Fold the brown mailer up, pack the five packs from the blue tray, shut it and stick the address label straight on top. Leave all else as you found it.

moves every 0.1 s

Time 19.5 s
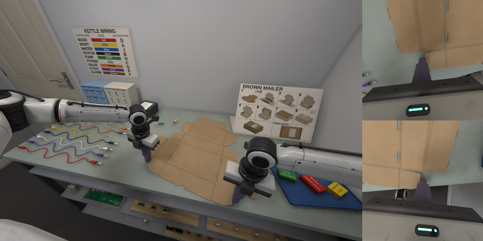C537 R550626301501600499591498458000e609541261 L460627344498600501591502458000e398536310 E520537

R490478504501500502500 L510478495499501498500
R499489500502500504500 L501489500498501496500
R510504495503500507500 L490504505497500493500
R512518494504500507500 L489518505496500493500
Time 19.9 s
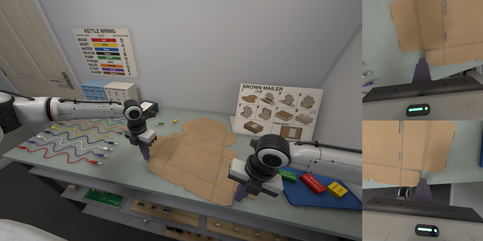C537 R552624301495600502590505457000e612538257 L458624345505600498590495458000e395535308 E520537

R504524497503500506500 L496524502497500493500
R496517502502500505500 L504517499497500494500
R491504505502500505500 L509503497498500495500
R489490506504500507500 L512491495498500494500e498496499
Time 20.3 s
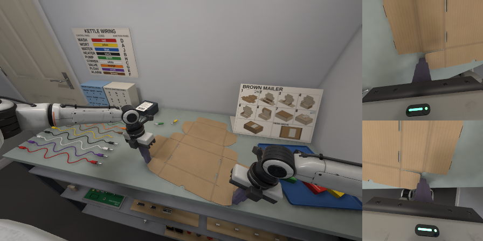C537 R550629301487599506590514458000e615543253 L460630344513599494590486458000e394539307 E520537

R490483505504500508500 L511483494497500493500
R482477508504500509500 L519477491496500491500
R474477512504500509500 L526478487495500490500
R465482516505500510500 L535484483495500490500
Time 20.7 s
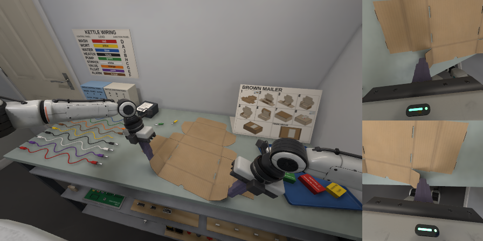C536 R543620305476596511587527459000e617542251 L467621341525596488587472459000e391537305 E520537

R463491517505500509500 L536492483496500491500
R467496516504500508500e489504513 L532496485496500493500
R470502514503500506500 L530502485497500495500
R473510513 L528510487499500497500
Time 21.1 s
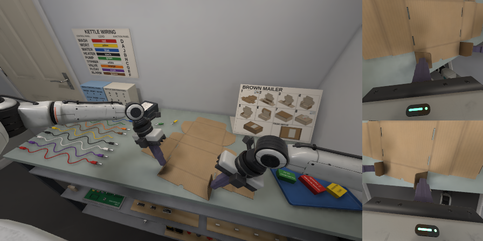C537 R529620311466593516584537461000e612544257 L481620334533593484584463461000e395539308 E520537

R475517512 L525516489e514502510
R480521509 L519520491
R486521507 L514520493
R492513504 L508514495
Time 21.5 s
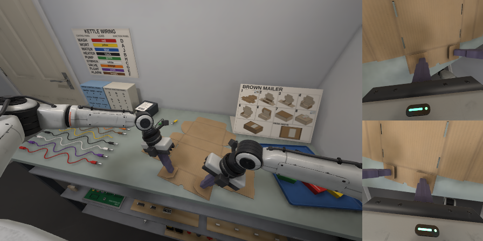C537 R521628315466593516584537461000e605550263 L489628330534593484584463460000e401541312 E520537

R498501501 L501502499
R507484499501501497500 L495486504502500501500
R517469499501501493500e507474498 L489469512506499503500
R526469510501501492500e505472499 L491468526508499504500
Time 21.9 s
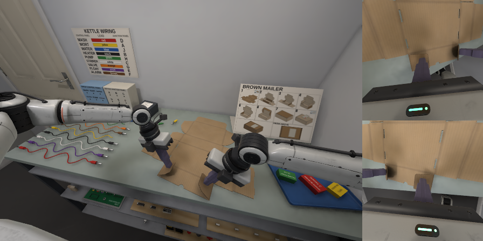C537 R526619315473595518586532460000e606544263 L486619334531595491585468459000e399538311 E520537

R531481523501501491500 L498480538507499505500
R536493531501501491500 L502493547507499505500
R537500531501500492500 L501500549507499505500e522496512
R538505528501501491500 L498505548508499504500e521499511
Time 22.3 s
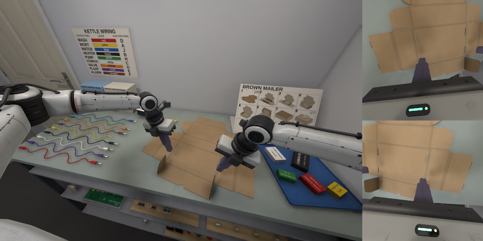C537 R541617328485597519589522460000e605539264 L486617354524597500588478457000e406535314 E520537

R540508526502501491500 L495508548508499504500e519501509
R541510526502501491500 L493511548508499504500e519503508
R541510526502501491500 L494511548509499505500
R540509525502501491500 L494510548509499505500
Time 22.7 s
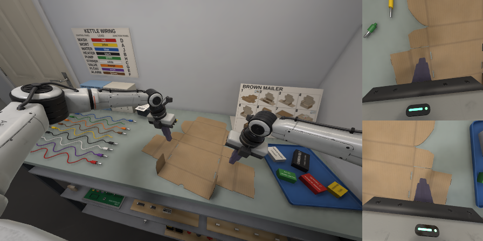C537 R559620339498598521591511459000e604539265 L483621375517598512589489457000e415536318 E520537

R540509524502501491500 L493510547508499504500
R541510525502501491500e492501506 L493510548508499504500
R538509524502501492500 L494510545508499504500
R524505515501501495500 L497506528506499503500
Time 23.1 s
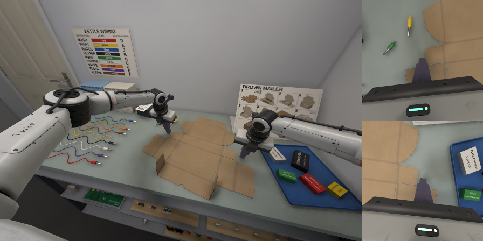C537 R576625349510597523591501458000e600541267 L480625394511597522590499457000e426540321 E520537

hold
L499500501
hold
hold
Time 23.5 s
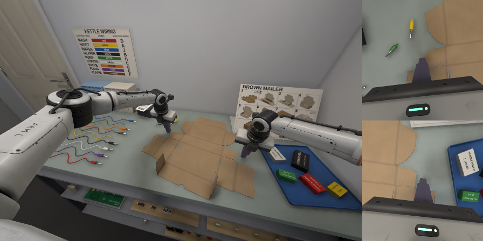C537 R576625350511597523590500457000e600541268 L480625395511597524591500458000e428541322 E520537

hold
R498506502 L497506502
R496512504 L496512505
R496514504 L498514504
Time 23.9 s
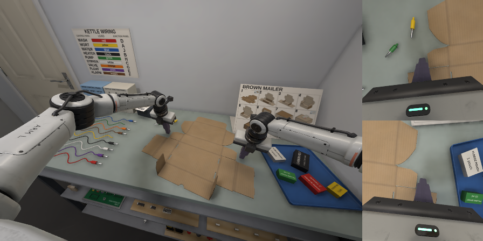C537 R575628351511597523590500457000e598543269 L479628396511597524591500458000e428543322 E520537

R498510502 L500511501
R498506501 L503506498
R495502502 L505503497
R492502504 L509503496
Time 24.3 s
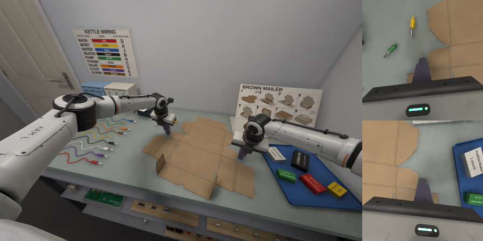C536 R574630351511597523590499457000e597544270 L480630396510596524591501458000e429544322 E520537

R490502505 L511503495
R492501504 L510502495e504497501
R495499502 L506500497
R496493502 L506494497
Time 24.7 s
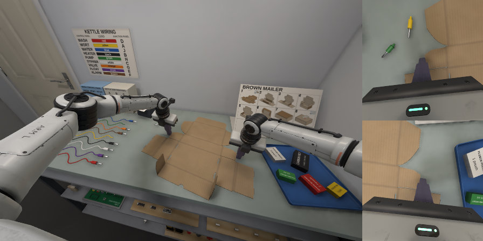C537 R573630352512597522590499457000e595545271 L481630395510597524591501458000e430543322 E520537

R495485503 L507486497
R491478505 L509479496
R489478504 L510478495499501498500
R499489500502499504500 L501490500498501496500
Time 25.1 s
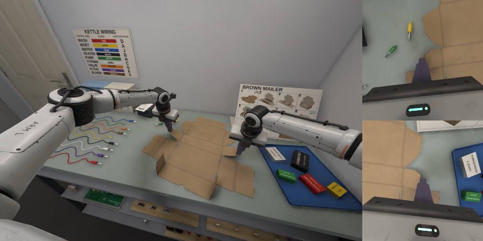C537 R571622353511597523590500457000e595541271 L483622394511597524590500457000e429540322 E520537

R510504495503498506500e521501486 L490504505497502494500
R512518495503498507500e519508487 L489518506497502493500
R504524498503498506500 L497524502497502493500
R495517502503499505500 L504517498497501495500
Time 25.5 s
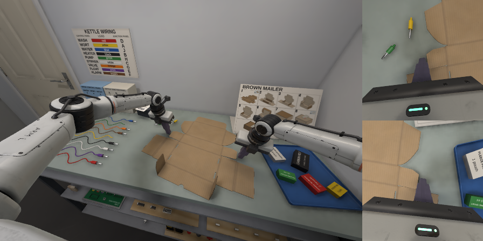C537 R574629351502596527591510460000e602544267 L480630395521596518589490455000e427545321 E520537

R491504504503499505500 L509504496498501496500
R489490506503498506500 L512491495498502494500
R488483506503497508500 L512482495497502492500
R479477509504497509500 L520477491496503491500e497494500
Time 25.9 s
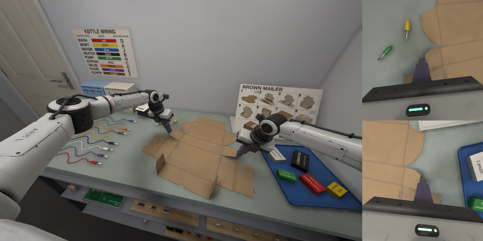C537 R571625353493595531591519462000e604545265 L483624394529595515587481455000e426546321 E520537

R471477512505497509500 L529478487495504491500e502493500
R463483516505496510500 L536484483495504491500e504497501
R462492518504496509500 L537493483495504492500e506501500
R468496516503498507500 L533496485497502493500
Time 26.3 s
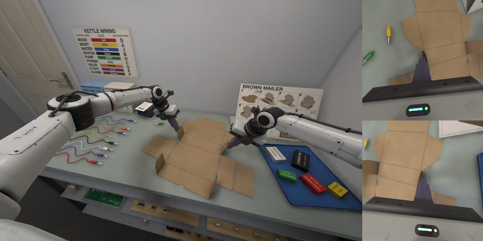C537 R557618359480591536589533468000e602545266 L497618388541591507581467452000e427544321 E520537

R469501514502498505500 L530501485498501495500
R472510513 L527510487499501497500
R475516512501500501500e478507513 L525516489
R480520509 L520520490
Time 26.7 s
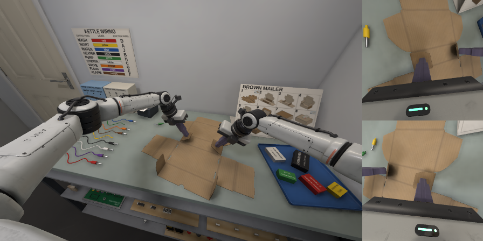C537 R546623365476590537588536469000e593549272 L508623383544590506580464452000e431547322 E520537

R486520507 L515521492
R493514504 L508514496
R498502500 L500503499500500501500
R505485492501503496500 L491485500499502504500
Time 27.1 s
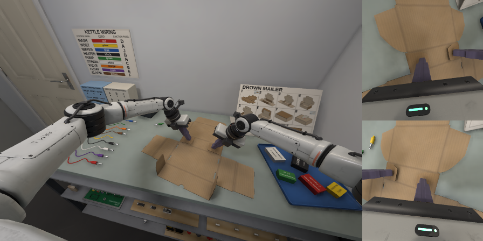C537 R543627365477590538588535469000e589552273 L511627381543590506580465451000e434550322 E520537

R511469482501507493500 L481470499499504508500
R508470468502508491500 L473469488500505510500e483474500
R502482457501508491500e521472488 L471480475500505511500e475474498
R501490452501508491500 L479488466500505510500
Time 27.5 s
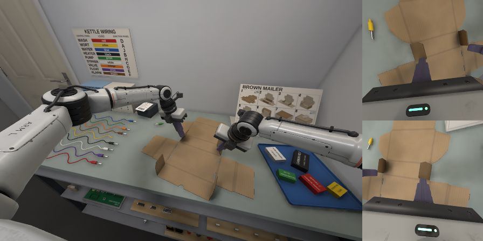C537 R546616351494590542588525459000e599540269 L500616374530595503581477446000e427539322 E520537

R504492450501508491540 L492489460499505510534
R509493450501509491540 L508487459499505511500
R514491451500509491540e510485491 L521485462499505511500
R515491452500508491540e508484492 L527484463499506510500
